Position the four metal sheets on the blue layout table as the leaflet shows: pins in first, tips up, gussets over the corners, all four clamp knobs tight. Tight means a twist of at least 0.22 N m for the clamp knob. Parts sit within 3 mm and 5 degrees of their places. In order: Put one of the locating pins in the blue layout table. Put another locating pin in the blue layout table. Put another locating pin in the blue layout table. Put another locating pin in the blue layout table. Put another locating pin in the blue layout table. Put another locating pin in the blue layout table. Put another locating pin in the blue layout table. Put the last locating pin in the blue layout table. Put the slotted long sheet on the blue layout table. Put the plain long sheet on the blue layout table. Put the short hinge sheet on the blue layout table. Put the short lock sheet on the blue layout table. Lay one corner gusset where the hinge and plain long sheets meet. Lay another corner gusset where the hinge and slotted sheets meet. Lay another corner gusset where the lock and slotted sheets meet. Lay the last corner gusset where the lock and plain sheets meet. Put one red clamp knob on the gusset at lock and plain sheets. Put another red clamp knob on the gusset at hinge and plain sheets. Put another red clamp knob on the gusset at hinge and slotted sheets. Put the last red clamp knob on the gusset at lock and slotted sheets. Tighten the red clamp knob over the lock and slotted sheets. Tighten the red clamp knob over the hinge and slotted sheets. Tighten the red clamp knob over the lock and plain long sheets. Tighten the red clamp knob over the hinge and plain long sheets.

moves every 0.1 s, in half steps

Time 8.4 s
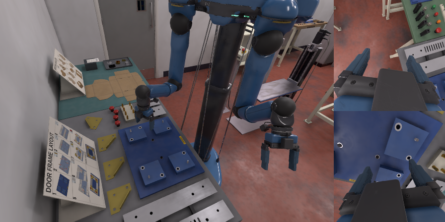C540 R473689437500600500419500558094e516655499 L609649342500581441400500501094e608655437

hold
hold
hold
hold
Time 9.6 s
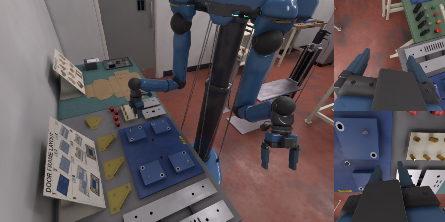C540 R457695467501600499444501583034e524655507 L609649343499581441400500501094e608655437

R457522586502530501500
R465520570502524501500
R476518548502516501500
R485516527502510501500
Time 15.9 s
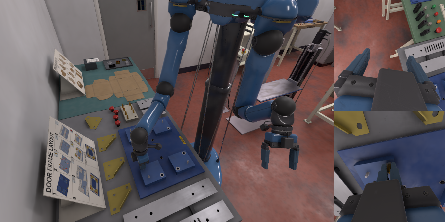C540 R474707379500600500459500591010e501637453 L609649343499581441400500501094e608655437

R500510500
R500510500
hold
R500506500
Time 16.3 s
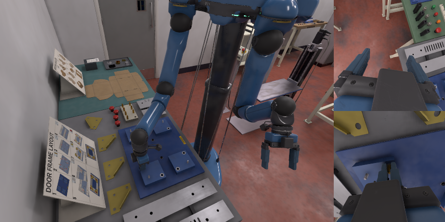C540 R474708379500600500459500591010e501636453 L609649343499581441400500501094e608655437

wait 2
R500504500500500500520
hold
R500502500
hold
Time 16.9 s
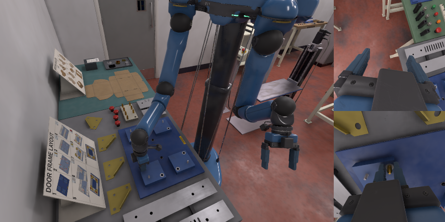C540 R474709379500600500459500591030e501637453 L609649343499581441400500501094e608655437

R500498500
R500494500
R500480500
R501466506
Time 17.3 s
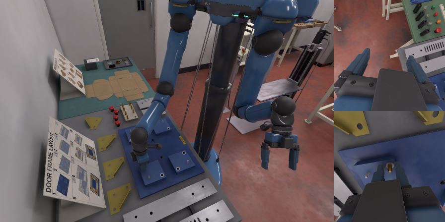C540 R474706379500600500459500591030e501637453 L609649343499581441400500501094e608655437

R494462526
R486466551
R478476583
R473488610
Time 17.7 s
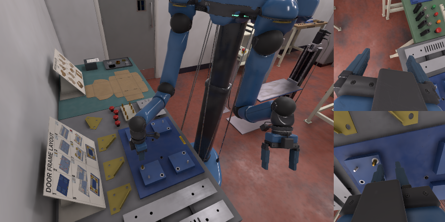C540 R470699393500600499459501591030e502643463 L609649343499581441400500501094e608655437

R471498622
R469500625
R469502625
R470502623
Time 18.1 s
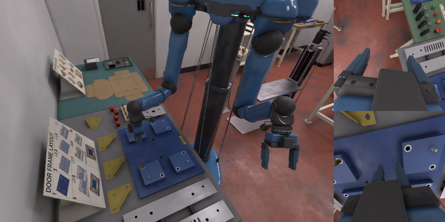C540 R464699420500600499459501591030e507652484 L609649343499581441400500501094e608655437

R469502622
R467500624
R469500625
R469502625
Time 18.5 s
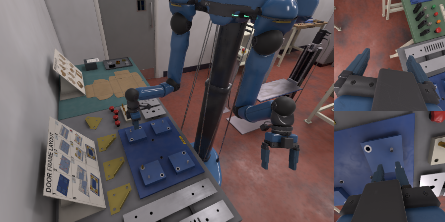C540 R456699447500600499459501591030e514655499 L609649343499581441400500501094e608655437

R469502625
R469502625
R469502625
R469500622
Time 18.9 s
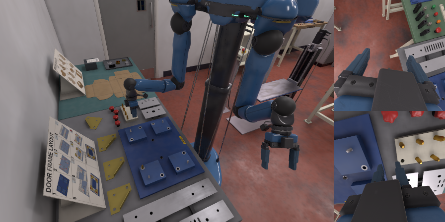C540 R450699474500600499459502591030e521655505 L609649343499581441400500501094e608655437

R472502609
R477506593
R484510562504498501500
R492512535
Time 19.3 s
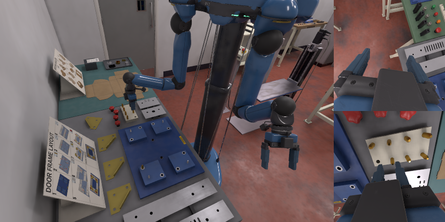C540 R445700491500600500458500591030e523655505 L609649343499581441400500501094e608655437

R497508516
hold
hold
R500518500500502500500
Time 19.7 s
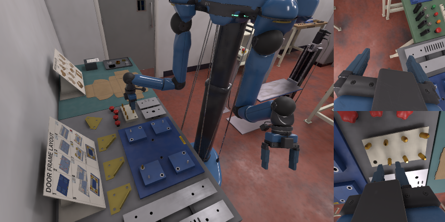C540 R445701492500600500458500591030e523655505 L609649343499581441400500501094e608655437

R500536503
R502544501
R502540501
R502522501
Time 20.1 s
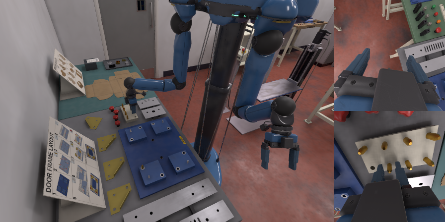C540 R445710493500600500459500591030e524655505 L609649343499581441400500501094e608655437

hold
R500500500
R500500500500500500470
hold
hold
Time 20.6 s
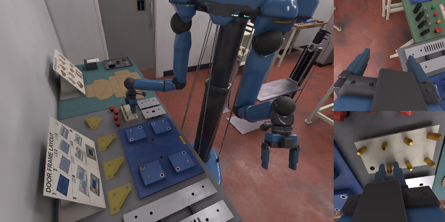C540 R445711493500600500459500591015e524655505 L609649343499581441400500501094e608655437

hold
hold
hold
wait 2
R500480500
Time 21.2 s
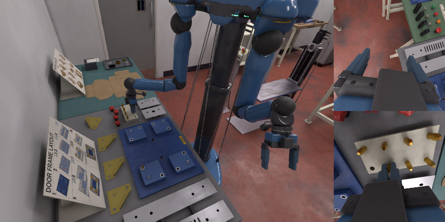C540 R445710493500600500459500591010e524655505 L609649343499581441400500501094e608655437

R501460498
R505440491
R511430478
R521440450
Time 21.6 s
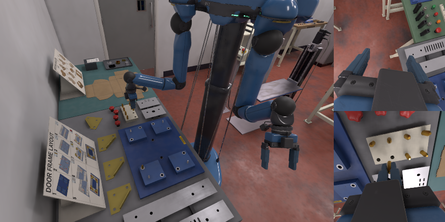C540 R447697489500600500459500591010e524655505 L609649343499581441400500501094e608655437

R532460420
R543480398
R549494388
R552500384
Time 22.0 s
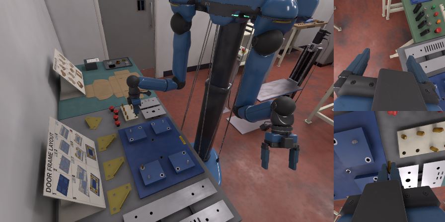C540 R457693466500600501459499591010e523655506 L609649343500581441400500501094e608655437

R552502382
R552502382
R550500383
R550500383
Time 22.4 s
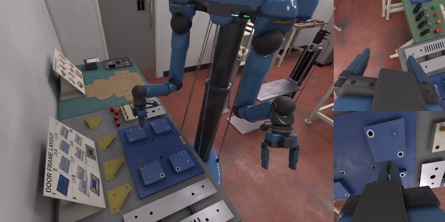C540 R468693440500600501459499591010e517655501 L609649343500581441400500501094e608655437

R552500382
R552500382
R552500382
R552500382
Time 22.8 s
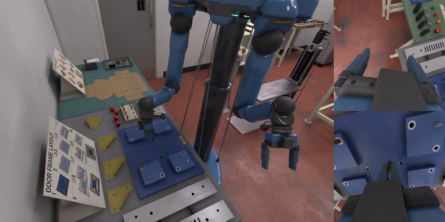C540 R480693414500600501459499591010e512653487 L609649343500581441400500501094e608655437

R552500382
R550500380
R550500383
R550500383
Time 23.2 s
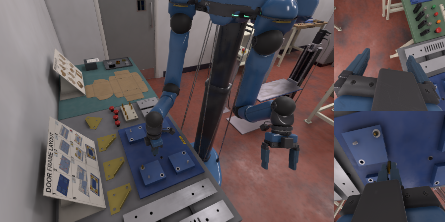C540 R491693388500600501459499591010e510646467 L609649343500581441400500501094e608655437

R548504389
R540514408
R531524432
R518532460
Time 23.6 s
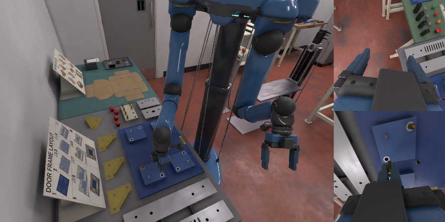C540 R499697370500600501459499591010e511636450 L609649343500581441400500501094e608655437

R506534484
R500524497
hold
hold
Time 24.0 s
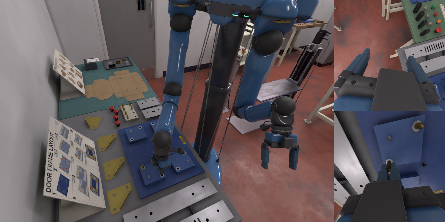C540 R499701369500600500459500591010e511635448 L609649343499581441400500501094e608655437

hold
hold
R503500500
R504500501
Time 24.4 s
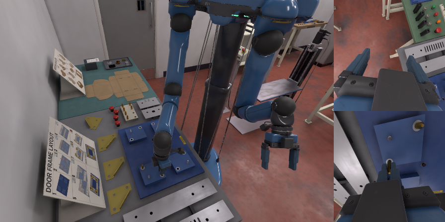C540 R500701369500600500459500591010e511635448 L609649343499581441400500501094e608655437

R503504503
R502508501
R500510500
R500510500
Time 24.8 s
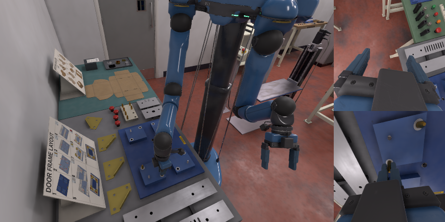C540 R500703369500600500459500591006e512634448 L609649343499581441400500501094e608655437

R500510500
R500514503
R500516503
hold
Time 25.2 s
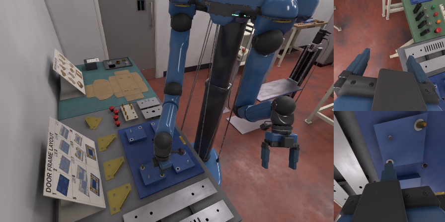C540 R500703369500600500459500591000e511634447 L609649343499581441400500501094e608655437

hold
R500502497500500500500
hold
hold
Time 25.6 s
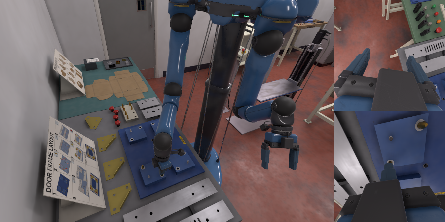C540 R500703368500600500459500591000e512634447 L609649343499581441400500501094e608655437

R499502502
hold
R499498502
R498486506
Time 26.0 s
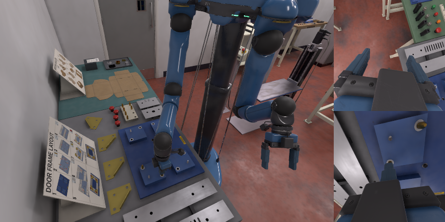C540 R500702369500600500459500591000e511634447 L609649343499581441400500501094e608655437

R491478521500500500530
R480482546
R468488572
R458494598
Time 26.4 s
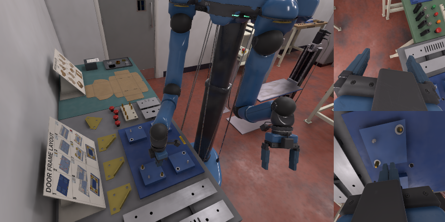C540 R494699381500600499459501591013e511641457 L609649343499581441400500501094e608655437

R451500612
R450502617
R451500615
R451500615
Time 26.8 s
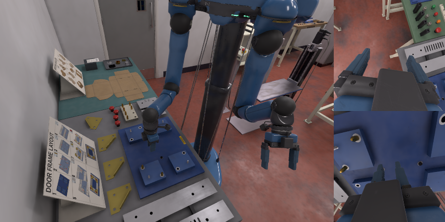C540 R483698406500600499459501591030e511651478 L609649343499581441400500501094e608655437

R450502617
R448502616
R448500616
R450500617
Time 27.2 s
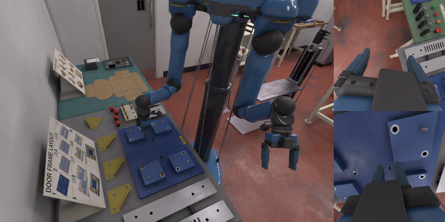C540 R472698432500600499459501591030e515654496 L609649343499581441400500501094e608655437

R450502617
R450502617
R450500617
R448500616
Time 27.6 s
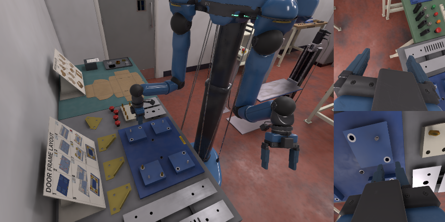C540 R461699457500600499459501591030e521655506 L609649343499581441400500501094e608655437

R448500616
R450502617
R450502617
R448500618
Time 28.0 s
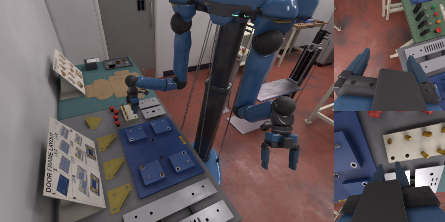C540 R449699482500600498459501591030e525655506 L609649343499581441400500501094e608655437

R450502610
R456504596
R467506577
R480510549503500500500
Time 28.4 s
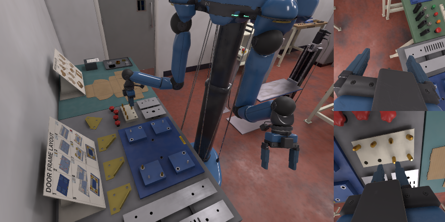C540 R441700501500600499459501591030e520655505 L609649343499581441400500501094e608655437

R490508525
R495504509
hold
hold
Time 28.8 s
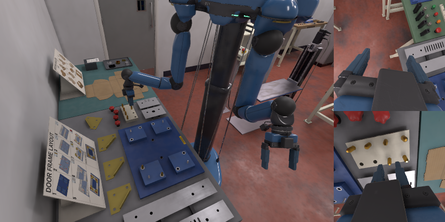C540 R440701503500600500459500591030e519655505 L609649343499581441400500501094e608655437

hold
R499518502
R500538503
R502544501502500501500
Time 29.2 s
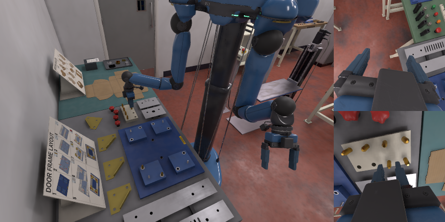C540 R440706503500600500459500591030e519655505 L609649343499581441400500501094e608655437

R503538500
R503522500
R500508500
hold
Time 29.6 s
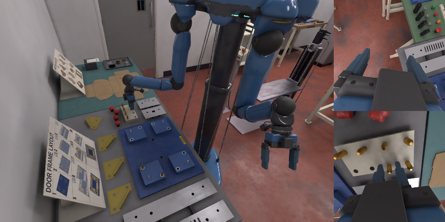C540 R440711503500600500459499591030e520655505 L609649343499581441400500501094e608655437

R500498500500500500470
hold
hold
hold
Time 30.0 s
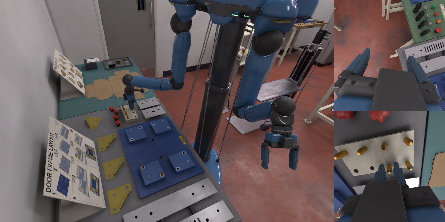C540 R440710503500600500459499591016e520655505 L609649343499581441400500501094e608655437

hold
hold
hold
hold
R499482502
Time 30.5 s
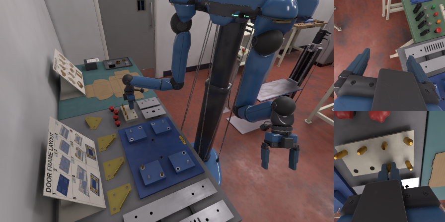C540 R441710503500600500459500591010e520655505 L609649343499581441400500501094e608655437

R498460499
R501440490
R505430475
R509440445
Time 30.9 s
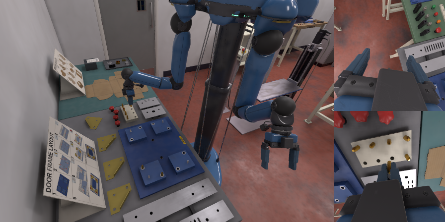C540 R441697499499600501459499591010e519655505 L609649343499581441400500501094e608655437

R514460415
R517480392
R519494380
R518500375
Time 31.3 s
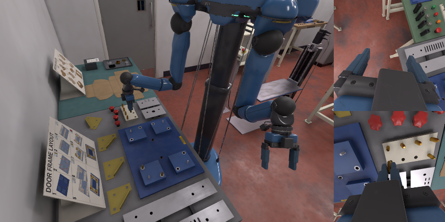C540 R445693475500600501459499591010e517655504 L609649343500581441400500501094e608655437

R520500373
R520500373
R520502373
R518502375
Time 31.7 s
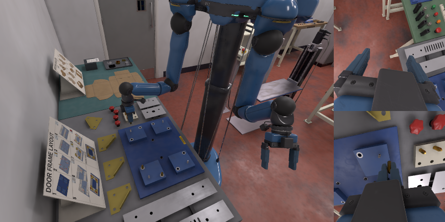C540 R449693447500600501459499591010e510654497 L609649343500581441400500501094e608655437

R519504380
R517516402
R512528426
R506534458
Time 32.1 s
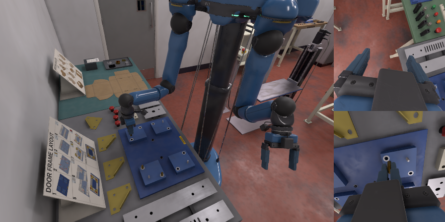C540 R452697428500600501459499591010e505652487 L609649343500581441400500501094e608655437

R503534484497500500500
R501522496
hold
hold
hold
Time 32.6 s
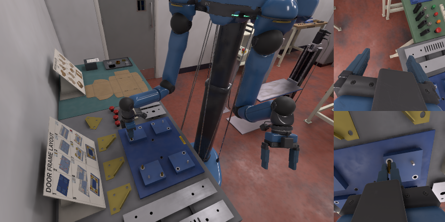C540 R452701427500600500459500591010e505652487 L609649343499581441400500501094e608655437

hold
R502502501
R502506501
R500508500
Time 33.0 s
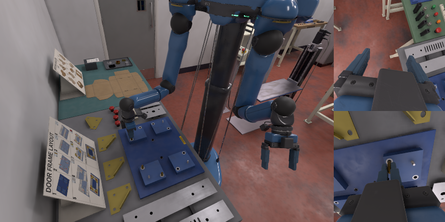C540 R453702427500600500459500591010e505652487 L609649343499581441400500501094e608655437

R500510500
R500510500
R500510500
R500510500
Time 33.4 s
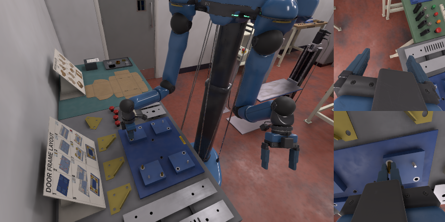C540 R453704427500600500459500591010e505652487 L609649343499581441400500501094e608655437

R500512500
R500510500
R500510500
R500510500
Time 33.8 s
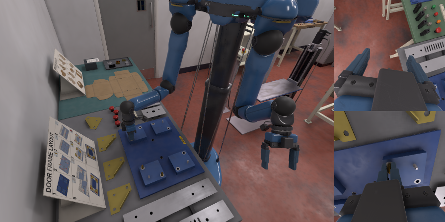C540 R453707427500600500459500591010e505652487 L609649343499581441400500501094e608655437

R500512500
R500510500
R500508500
hold
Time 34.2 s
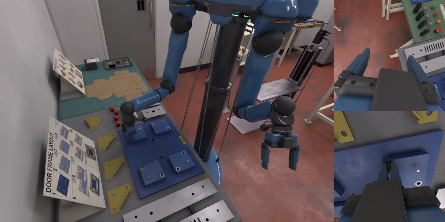C540 R453708427500600500459500591010e505652487 L609649343499581441400500501094e608655437

hold
hold
R500504500501500498520
R500502500
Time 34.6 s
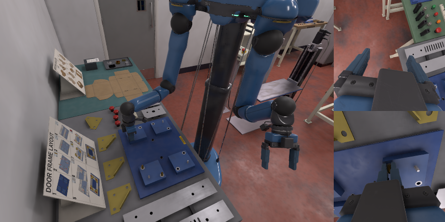C540 R453708427500600500459500591010e505652487 L609649343499581441400500501094e608655437

hold
hold
R502498501
R502494501
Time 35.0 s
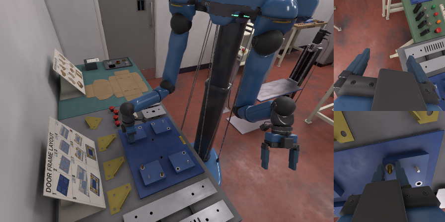C540 R453709427500600500459500591030e505652487 L609649343499581441400500501094e608655437

R502480501
R498466506
R494462526
R489464551
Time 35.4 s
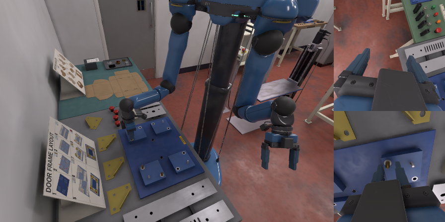C540 R452702429500600500459500591030e505652488 L609649343499581441400500501094e608655437

R483476582
R480490608
R477496621
R476498623
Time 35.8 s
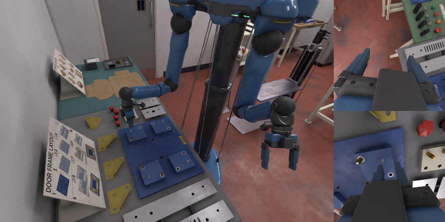C540 R448699451500600500459500591030e511654498 L609649343499581441400500501094e608655437

R476500623
R476502623
R474502624
R476500626501500498500
